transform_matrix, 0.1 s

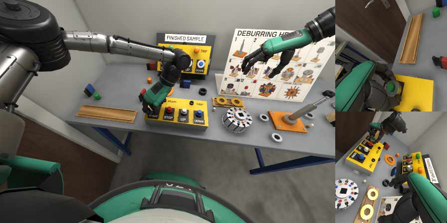R 524 -268 200, 1 0 -100, 18 98 0, 74, tips 15 4 124, 24 90 126, 6 95 125, -10 40 66, -21 40 59. L 401 116 74, 0 1 -100, 67 -74 -1, 33, tips 18 -23 124, 24 -71 126, 6 -71 126, -10 -42 56, -22 -42 51. Base. Head 9 49. Camera 121 12 464, 56 10 -82, 15 -99 -2
right matrix: -0.983 0.181 0.006 0.524 0.181 0.983 0.004 -0.268 -0.005 0.005 -1.000 0.200; gripper: 0.074; thumb: 0.015 0.004 0.124; index: 0.024 0.090 0.126; middle: 0.006 0.095 0.125; ring: -0.010 0.040 0.066; little: -0.021 0.040 0.059
left matrix: 0.742 0.671 -0.003 0.401 0.671 -0.742 0.006 0.116 0.002 -0.007 -1.000 0.074; gripper: 0.033; thumb: 0.018 -0.023 0.124; index: 0.024 -0.071 0.126; middle: 0.006 -0.071 0.126; ring: -0.010 -0.042 0.056; little: -0.022 -0.042 0.051
base: 0.000 0.000 0.000
head: 0.149 0.859

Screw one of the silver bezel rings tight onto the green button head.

right matrix: -0.976 -0.217 0.004 0.497 -0.217 0.976 0.006 -0.316 -0.005 0.005 -1.000 0.186; gripper: 0.057; thumb: 0.015 0.011 0.124; index: 0.024 0.079 0.126; middle: 0.006 0.083 0.125; ring: -0.010 0.040 0.065
left matrix: 0.748 0.664 -0.003 0.401 0.664 -0.748 0.006 0.116 0.002 -0.007 -1.000 0.073; gripper: 0.036; thumb: 0.018 -0.022 0.124; index: 0.024 -0.072 0.126; middle: 0.006 -0.072 0.126; ring: -0.011 -0.043 0.056; little: -0.021 -0.042 0.051
head: 0.148 0.857
